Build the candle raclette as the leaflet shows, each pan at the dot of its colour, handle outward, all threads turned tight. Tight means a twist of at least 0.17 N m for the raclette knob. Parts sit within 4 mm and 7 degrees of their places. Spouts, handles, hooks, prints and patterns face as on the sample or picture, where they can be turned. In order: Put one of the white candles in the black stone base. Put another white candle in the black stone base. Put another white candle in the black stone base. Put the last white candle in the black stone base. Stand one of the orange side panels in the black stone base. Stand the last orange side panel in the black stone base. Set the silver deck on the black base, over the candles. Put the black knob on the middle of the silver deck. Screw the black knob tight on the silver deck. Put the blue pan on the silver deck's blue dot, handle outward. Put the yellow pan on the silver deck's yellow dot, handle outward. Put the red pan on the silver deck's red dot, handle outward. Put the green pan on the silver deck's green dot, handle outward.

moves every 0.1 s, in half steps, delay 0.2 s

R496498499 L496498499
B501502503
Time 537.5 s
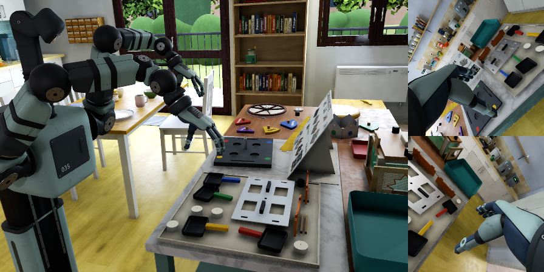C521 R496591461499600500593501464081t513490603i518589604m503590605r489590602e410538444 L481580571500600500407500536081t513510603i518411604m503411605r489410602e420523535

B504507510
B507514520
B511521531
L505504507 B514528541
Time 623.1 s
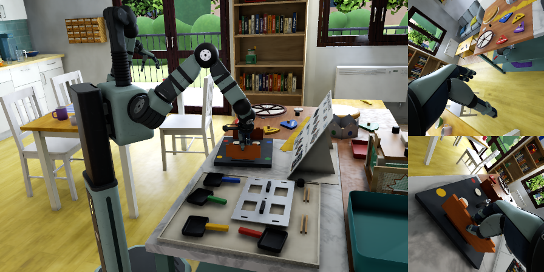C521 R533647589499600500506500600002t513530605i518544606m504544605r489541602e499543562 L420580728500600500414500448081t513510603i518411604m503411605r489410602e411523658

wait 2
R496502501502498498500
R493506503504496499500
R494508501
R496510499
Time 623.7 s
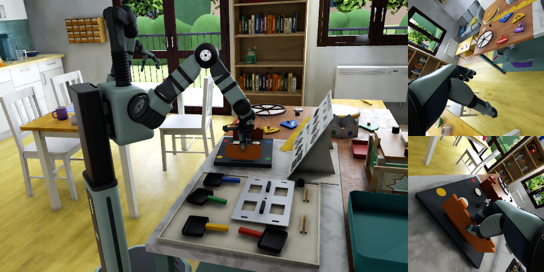C521 R533647589499600501506499600002t513530605i518544606m504544605r490541602e499544561 L420580728500600500414500448081t513510603i518411604m503411605r489410602e411523658

R496510499
R498510500
R498510500
R498508500
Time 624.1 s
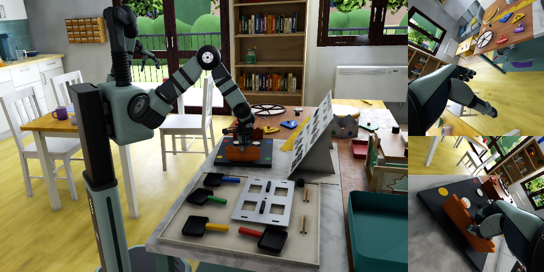C521 R532650589499600502505498600002t513530605i518544606m504544605r490541602e501546561 L420580728500600500414500448081t513510603i518411604m503411605r489410602e411523658

R498504500
hold
hold
hold
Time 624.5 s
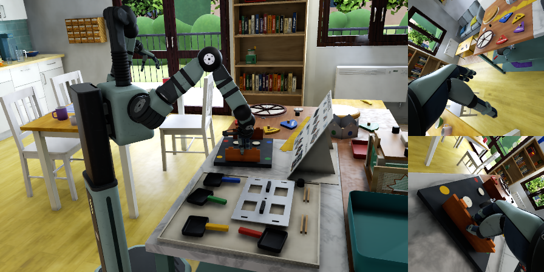C521 R532652589499600502505498600002t513530605i518544606m504543605r490540602e502547561 L420580728500600500414500448081t513510603i518411604m503411605r489410602e411523658

hold
R498500498t500507498i499495498r500498499
Rt500499500i500499500m500499500r500500501
Ri500501500m500501500r500501500
hold
Rt500500499i500502500m500502500r500502499
Rt500499500i500503500m500502500r500502500
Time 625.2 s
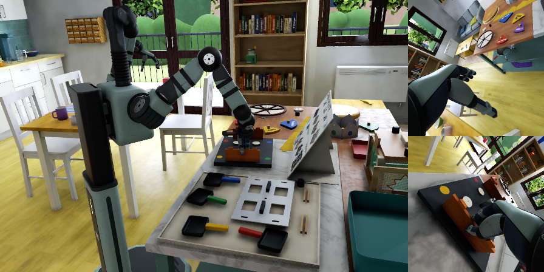C521 R532652589499600502505498600004t514528605i518545606m504544605r489541603e502547561 L420580728500600500414500448081t513510603i518411604m503411605r489410602e411523658

Rt500496499i500508499m500506500r500506500
Rt499492500i500516499m500510501r501507500
Rt499490500i500517498m500512501r500517500
R498498500i500511499m500510500r500513500
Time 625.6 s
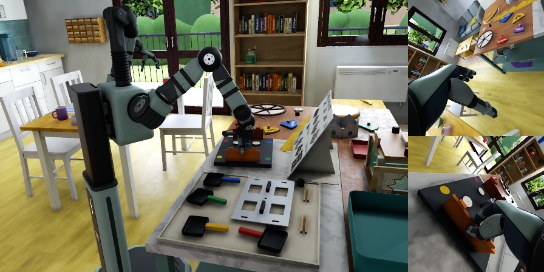C521 R532652589499600502505498600008t513526605i518546607m504547605r489544602e502547561 L420580728500600500414500448081t513510603i518411604m503411605r489410602e411523658

Rt500497500i500504500r500509500
Rm500503500r500504500
Rt500501500
hold
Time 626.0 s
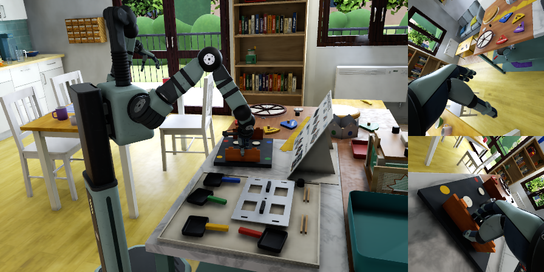C521 R532652589499600502505498600031t513517605i518561605m504559605r490559602e502547561 L420580728500600500414500448081t513510603i518411604m503411605r489410602e411523658

R498492500
R498480500
R499462494500502500500
R500444482500506500500
